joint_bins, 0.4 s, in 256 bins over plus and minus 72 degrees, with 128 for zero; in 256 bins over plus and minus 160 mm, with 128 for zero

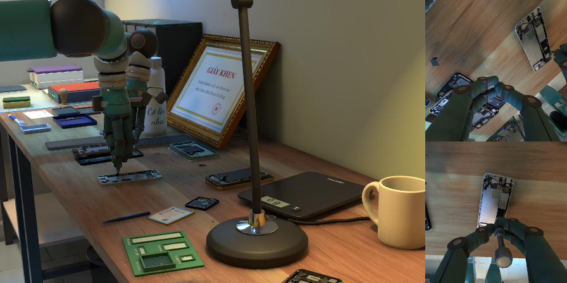R joints 111 50 -84 96 92 -80 153, 520 -83 59, 0 0 -100, 11 -99 0, 3, tips 0 -9 145, 12 9 146, -12 13 145. L joints 108 31 -73 51 -78 94 -95, 580 46 55, -29 -12 -95, -70 -65 29, 0, tips 0 6 145, 12 -4 146, -12 -3 146. Torso joints 382. Base. Camera 172 -1256 391, 43 87 -25, 90 -45 -2

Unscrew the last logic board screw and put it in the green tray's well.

128 128 128 128 128 127 128 0 128 123 130 128 132 130 128 131 130 128 128 128 128 128 128 128 0 128 128 128 128 128 128 128 128 128 128 128 128 128
